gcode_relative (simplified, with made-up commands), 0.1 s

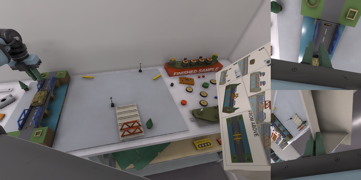R 479 -365 1256, 6 51 -86, -7 -86 -51, 3. L 483 638 984, 2 0 -100, 41 -91 1, 14. Base. Head 15 46. Camera 138 21 1404, 67 18 -72, 26 -97 0

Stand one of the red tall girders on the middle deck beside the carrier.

T1 G91 G1 X0.0 Y0.0 Z0.0 A0.0 B0.0 C0.0 S3.3
T2 G91 G1 X-2.9 Y-18.3 Z2.4 A-0.2 B-0.1 C-3.0 S17.9
